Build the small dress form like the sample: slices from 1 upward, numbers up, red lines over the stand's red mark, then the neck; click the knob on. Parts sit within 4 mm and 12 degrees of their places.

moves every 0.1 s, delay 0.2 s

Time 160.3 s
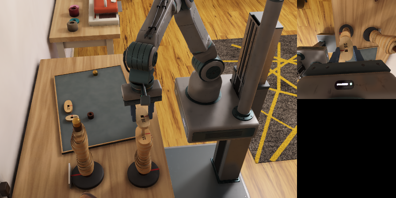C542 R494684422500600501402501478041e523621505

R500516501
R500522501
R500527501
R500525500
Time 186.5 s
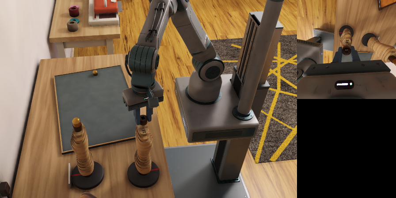C542 R495686421500600500409500459027e519622506

R500514501500500499515
R500510500
hold
hold
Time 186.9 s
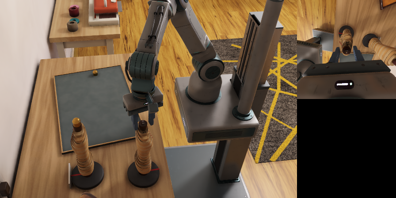C542 R495691421500600500409500459042e519623506

hold
hold
R497491507
R493483517e506494514
R485478536e514488527
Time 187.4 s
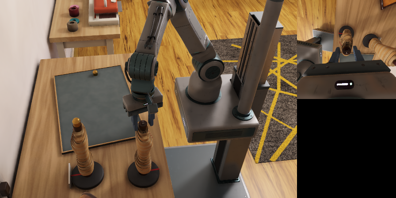C542 R495692421500600500409500459042e518623506

R477481554e522484535
R471490566501501500500e530483537
R470500570501502500500e532486531
R470509570501502500500e531489524
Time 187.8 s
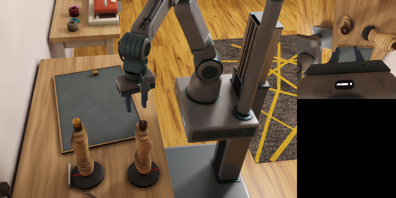C542 R487683438500600499409500459042e524618515

R470514569501503500500e527492518
R470518569501503500500e520495514
R470521568501504500500e512497513
R470523568500504500500e504500514
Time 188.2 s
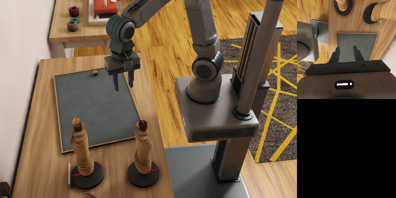C542 R475687466500600500407500463042e537613526

R471524567500504500500e496502517
R471526567500504500500e490505522
R471527566501504500500e484507526
R471528566501504500500e481510529
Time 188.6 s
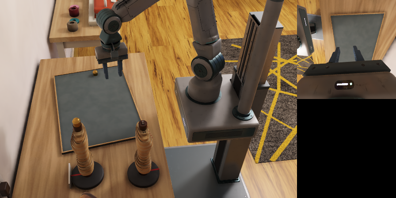C542 R463697494500600499405500468042e539613532

R472529565500504500500e479513531
R472530565500504501500e478516533
R472531564500504501500e477519534
R472532563500504501500e476522534
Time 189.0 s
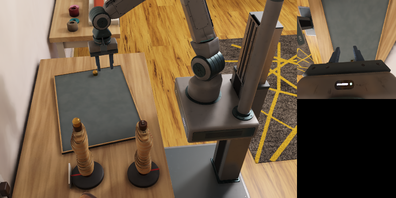C542 R452709521501600499404501473042e531617544

R472534563500504501500e475525534
R472536562501504500500e474528534
R473537560501504500500e474530532
R476537553501503501500e477530528
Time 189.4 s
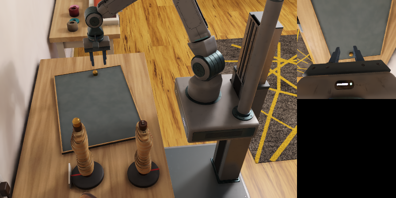C542 R441722547500600499402500478042e522626558

R480535544500503501500
R487529527
R493522512
R498511502
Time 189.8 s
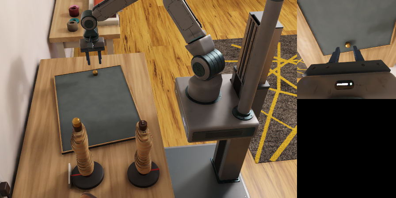C542 R432738568501600499401501483042e512638571

hold
hold
hold
R500509500
R501519500
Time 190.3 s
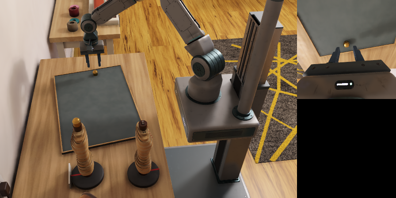C542 R431742569500600500401500483042e509642572

R501526500
R500525499e492512505
R500520499
R500513500
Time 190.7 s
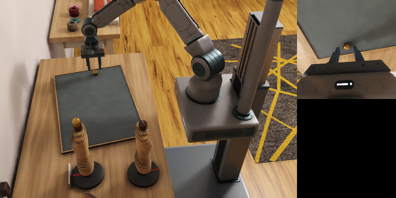C542 R432748569500600500401500483042e507644573

hold
hold
hold
R500500500500500500474
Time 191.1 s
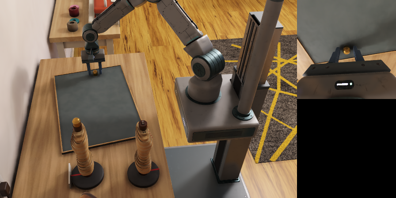C542 R432754569500600500401500483042e505647574

hold
hold
hold
R500500500500500500492
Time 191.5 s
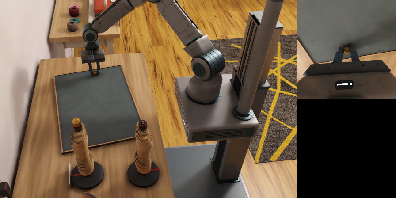C542 R431754569500600500401500483024e505647574

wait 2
R500489500
R501476499
R506458490
R511446478e523469484
R517442465e527465478
R521445457500499499500e528465473
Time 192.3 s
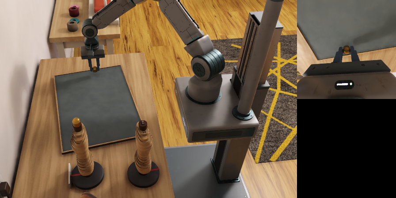C542 R432745568500600500401500483024e509642572

R524449451e528467468
R525452448e529469466
R526455446500499500500e529472465
R527457445e529475465
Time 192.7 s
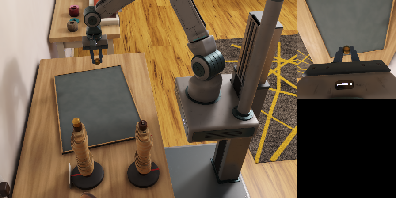C542 R439725554500600500402500482024e520628561

R528459443e529479464
R528461442500500499500
R529464440500499499500
R529466439
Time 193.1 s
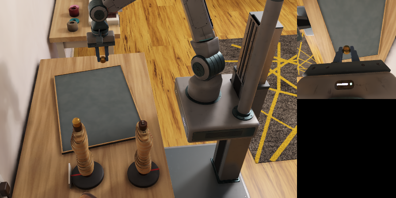C542 R451705529499600500402499481024e533617547

R530469438
R530471437
R530475436500499500500
R531478435
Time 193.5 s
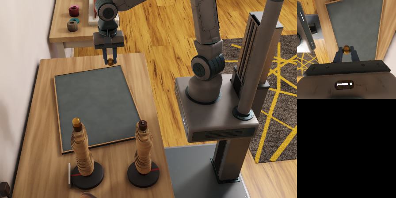C542 R462690505500600500402500481024e544612531

R532484435
R532489434499499499500e489501501
R532495433e475504506
R531498434499499500500e466506503
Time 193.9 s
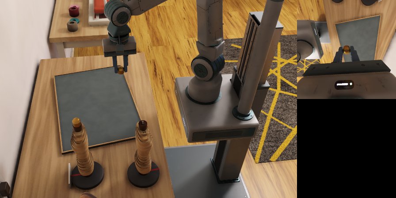C542 R475681478499600501402499480024e550611522

R529500439e465508496
R525499448e469508490
R517500463e478507489
R511499477e486505491
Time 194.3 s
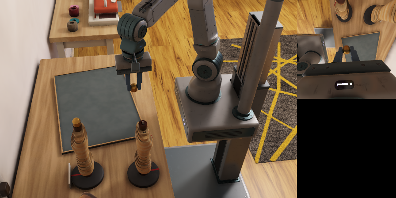C542 R488680452500600501402500478024e538613523

R505499489
hold
R500500500
hold
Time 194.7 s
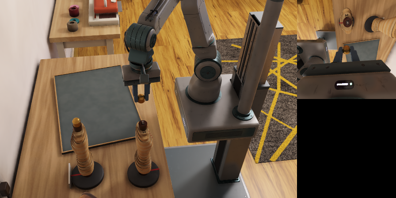C542 R493680440500600501402500478024e532615519

hold
hold
R501500491
R502499480
R503500465
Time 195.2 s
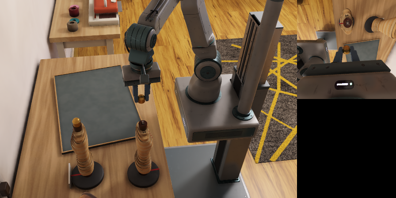C542 R493680440500600500402500479024e532615519

R503502458
R504505462499500500500e475516474
R503508474
R501509488
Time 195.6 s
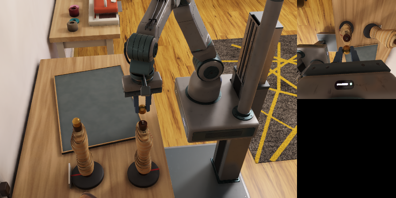C542 R494681426500600501402500479024e523619511

R500509496
hold
hold
hold
